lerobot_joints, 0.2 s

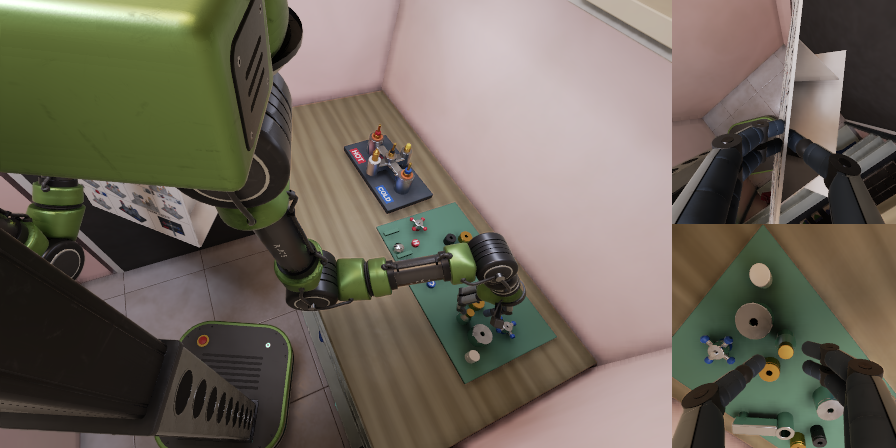R joints 84 8 103 -12 -72 -162, 110 -709 938, 0 0 -100, 22 98 0, 39, tips 0 -29 146, 12 28 147, -12 27 147. L joints -8 -4 142 -5 -103 160, 406 223 1072, -4 29 -96, 94 -32 -13, 0, tips 0 7 144, 12 -6 146, -12 -7 146. Torso joints 702. Base. Camera -175 -321 1671, 56 -4 -82, 5 -100 8
{"right_j1.pos": 84.1, "right_j2.pos": 7.5, "right_j3.pos": 103.0, "right_j4.pos": -12.1, "right_j5.pos": -72.3, "right_j6.pos": -161.9, "right_grip.pos": 31, "right_thumb_x.pos": 0.0, "right_thumb_y.pos": -29.0, "right_thumb_z.pos": 145.6, "right_index_x.pos": 11.5, "right_index_y.pos": 27.6, "right_index_z.pos": 146.8, "right_middle_x.pos": -11.5, "right_middle_y.pos": 27.3, "right_middle_z.pos": 146.5, "left_j1.pos": -8.1, "left_j2.pos": -4.1, "left_j3.pos": 141.9, "left_j4.pos": -5.3, "left_j5.pos": -102.9, "left_j6.pos": 159.9, "left_grip.pos": 0, "left_thumb_x.pos": 0.0, "left_thumb_y.pos": 7.3, "left_thumb_z.pos": 144.5, "left_index_x.pos": 11.5, "left_index_y.pos": -6.1, "left_index_z.pos": 145.6, "left_middle_x.pos": -11.5, "left_middle_y.pos": -6.9, "left_middle_z.pos": 145.8, "t1.pos": 702.2, "forward.pos": 0.0, "left.pos": 0.0, "turn_left.pos": 0.0}

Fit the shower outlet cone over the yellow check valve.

{"right_j1.pos": 84.6, "right_j2.pos": 6.8, "right_j3.pos": 101.1, "right_j4.pos": -11.7, "right_j5.pos": -69.6, "right_j6.pos": -162.3, "right_grip.pos": 31, "right_thumb_x.pos": 0.0, "right_thumb_y.pos": -28.8, "right_thumb_z.pos": 145.6, "right_index_x.pos": 11.5, "right_index_y.pos": 28.1, "right_index_z.pos": 146.7, "right_middle_x.pos": -11.5, "right_middle_y.pos": 27.4, "right_middle_z.pos": 146.4, "left_j1.pos": -8.1, "left_j2.pos": -4.1, "left_j3.pos": 142.0, "left_j4.pos": -5.4, "left_j5.pos": -103.1, "left_j6.pos": 159.9, "left_grip.pos": 0, "left_thumb_x.pos": 0.0, "left_thumb_y.pos": -17.3, "left_thumb_z.pos": 129.9, "left_index_x.pos": 11.5, "left_index_y.pos": 17.7, "left_index_z.pos": 131.3, "left_middle_x.pos": -11.5, "left_middle_y.pos": 15.5, "left_middle_z.pos": 133.5, "t1.pos": 702.3, "forward.pos": 0.0, "left.pos": -0.1, "turn_left.pos": 0.0}
